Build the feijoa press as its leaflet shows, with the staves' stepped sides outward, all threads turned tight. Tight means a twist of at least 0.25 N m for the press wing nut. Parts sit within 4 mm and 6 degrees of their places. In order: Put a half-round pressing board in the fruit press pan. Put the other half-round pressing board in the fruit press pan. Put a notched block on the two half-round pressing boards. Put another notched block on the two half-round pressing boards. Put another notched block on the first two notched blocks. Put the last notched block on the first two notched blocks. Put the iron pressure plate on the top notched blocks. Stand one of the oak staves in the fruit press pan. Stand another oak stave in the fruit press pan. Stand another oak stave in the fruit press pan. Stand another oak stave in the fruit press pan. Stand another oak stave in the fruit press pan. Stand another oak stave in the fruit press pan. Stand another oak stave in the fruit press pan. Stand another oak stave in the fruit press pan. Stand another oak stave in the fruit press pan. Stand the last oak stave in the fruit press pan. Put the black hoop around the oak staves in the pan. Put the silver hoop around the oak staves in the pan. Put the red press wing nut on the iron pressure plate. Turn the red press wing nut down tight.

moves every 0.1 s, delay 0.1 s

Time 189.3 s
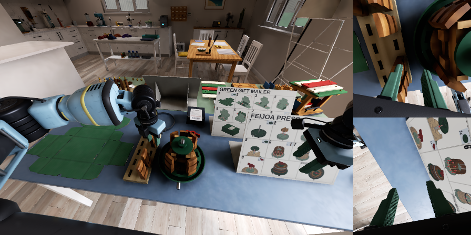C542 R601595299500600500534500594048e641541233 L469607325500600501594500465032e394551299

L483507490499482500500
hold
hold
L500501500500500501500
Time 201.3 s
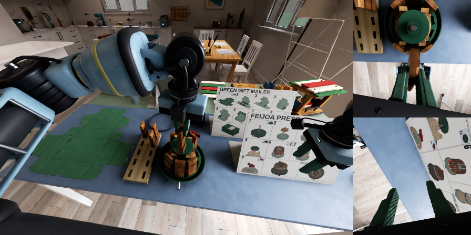C542 R601595298500600500534500594048e641541233 L509569312499600499593500464013e434529309

L552510508501508499500
L540533509500506500500
L521551509500504499500
L504560507
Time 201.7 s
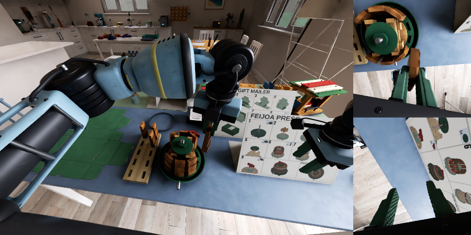C542 R601595298500600500534500594048e641541233 L527583315500600500589500455013e450534308

L493564506
L491560505
L493546503
L495530502
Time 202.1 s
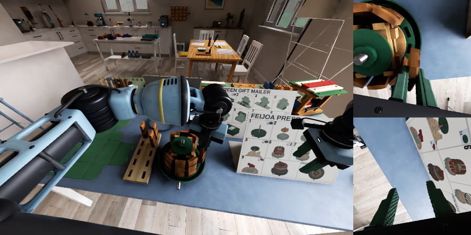C542 R601595298500600500534500594048e641541232 L524606317500600500589500455013e447548310

L497514501
L499505500
hold
hold
hold
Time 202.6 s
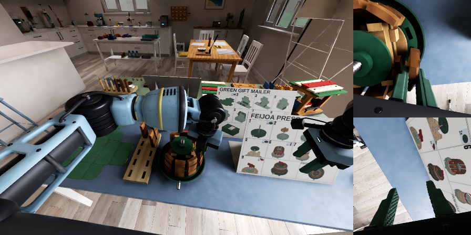C542 R601595298500600500534500594048e641541233 L523608317500600500589500455013e446550310

L499500502
L498502503500499501500
L498504502
L499505500
L499505500
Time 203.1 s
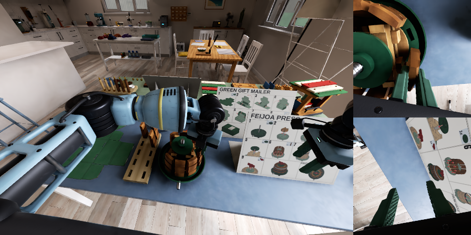C542 R601595298500600500534500594048e641541233 L523609318499600500590500456013e446550310

L499505500
L500506500
L500506500
L500506500
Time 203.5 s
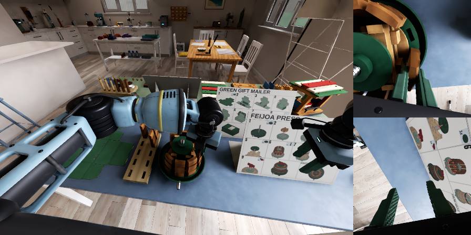C542 R601595298500600500534500594048e641541233 L523612318500600500590500456013e446552310

L500505500
L500505500
L500504500
hold
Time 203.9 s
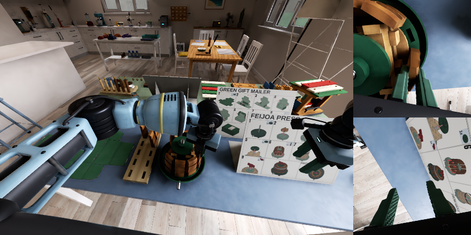C542 R601595298500600500534500594048e641541233 L523614317500600500590500456013e446553310

hold
hold
L500500501500500500510
L500500501500500500508
hold
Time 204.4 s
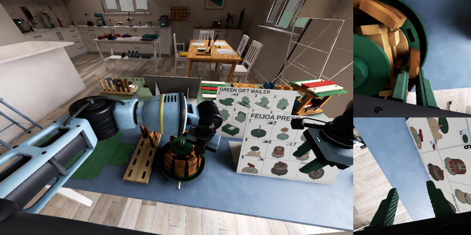C542 R601595299500600500534500594048e641541233 L523614318500600500590500456020e446553310

hold
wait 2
L500491499
L499480500
L495464503500499500500
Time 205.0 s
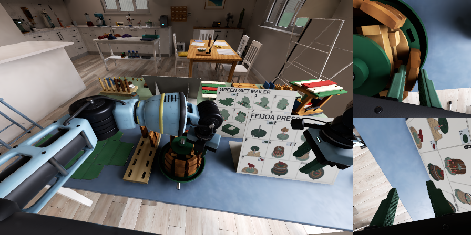C542 R601595298500600500534500594048e641541232 L523612317500600500590500456021e446551310

L489454506500498500511
L474457514500496500500
L459471522500493500500e461482501
L448488528500491500500
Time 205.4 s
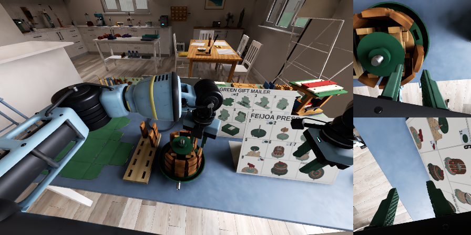C542 R601595299500600500534500594048e641541233 L515595322500600500592500460032e436542311

L445499531500491500500
L445506531500491500500
L445507530500491500500
L444507530500491500500
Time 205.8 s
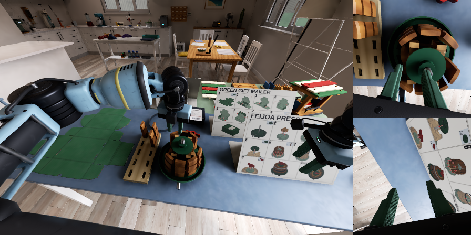C542 R601595299500600500534500594048e641541233 L492594335500600500596500473032e416543308

L446510530500491500500
L454521526500492501500
L464532520500494501500
L480532511
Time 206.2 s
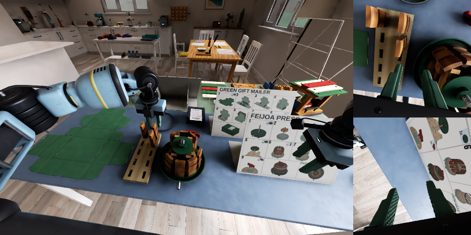C542 R601595299500600500534500594048e641541233 L469603347500600500599500486032e404548305

L492523505500499500500
L499512501
hold
hold
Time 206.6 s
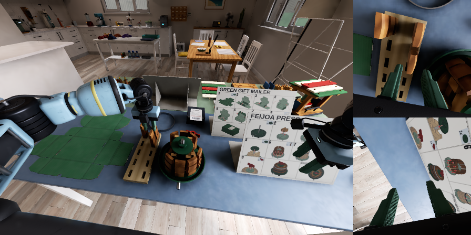C542 R601595299500600500534500594048e641541233 L466610349500600500599500487032e403551304

hold
L500505501
L500511501
L500519501
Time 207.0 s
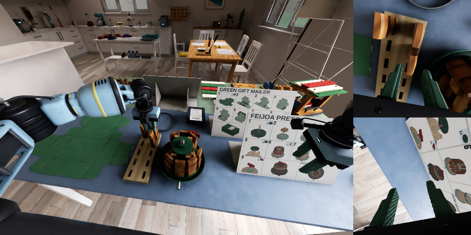C542 R601595299500600500534500594048e641541233 L466612349500600500599500487032e404552304

L500524500e501507500
L500522500
L500514501
L500506500
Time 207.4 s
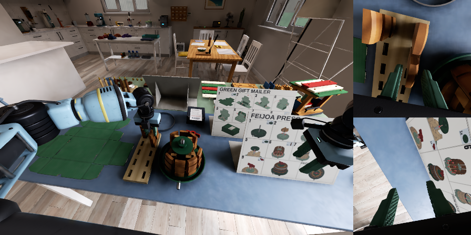C542 R601595298500600500534500594048e641541232 L466620349500600500599500487032e404554304

hold
L500500500
hold
L500500500500500500468
hold
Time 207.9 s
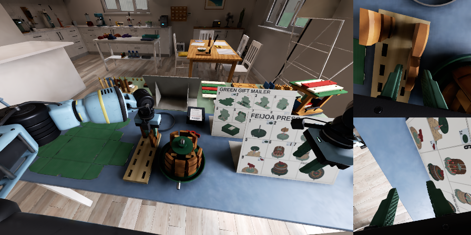C542 R601595298500600500534500594048e641541232 L466621349500600500599500487026e404555304

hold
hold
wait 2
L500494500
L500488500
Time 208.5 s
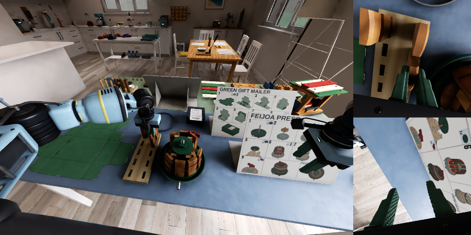C542 R601595298500600500534500594048e641541232 L466621349500600500599500487013e404554304

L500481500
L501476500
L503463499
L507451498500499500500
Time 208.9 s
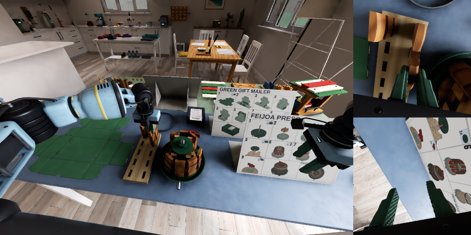C542 R601595298500600500534500594048e641541232 L467612349500600500599500487015e404549304

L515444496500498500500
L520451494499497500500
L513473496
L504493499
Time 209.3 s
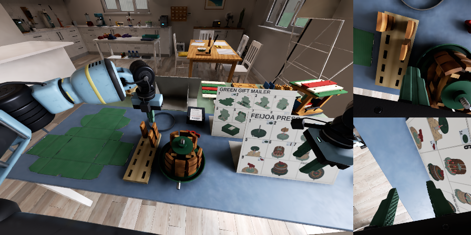C542 R601595299500600500534500594048e641541233 L473590347500600500600500490000e408541306

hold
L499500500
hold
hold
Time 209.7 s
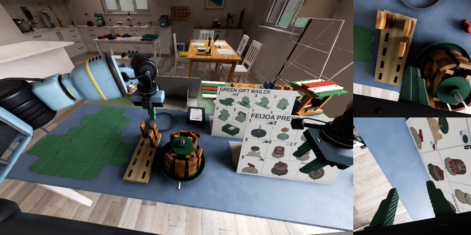C542 R601595298500600500534500594048e641541232 L473590347500600499600500490000e408541306

L495507501500501500532
L489517503
L484533504500502500500
L484543504
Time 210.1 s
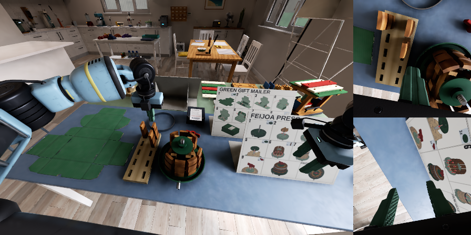C542 R601595298500600500534500594048e641541233 L469597348500600500599500488000e405545305

L489540503501502500500
L495527502501501500500
L499513500
hold
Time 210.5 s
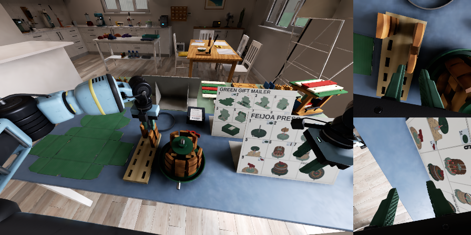C542 R601595298500600500534500594048e641541232 L466609349500600500599500487032e403551304

hold
L500500500
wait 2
L500505500500499500500
L500511500
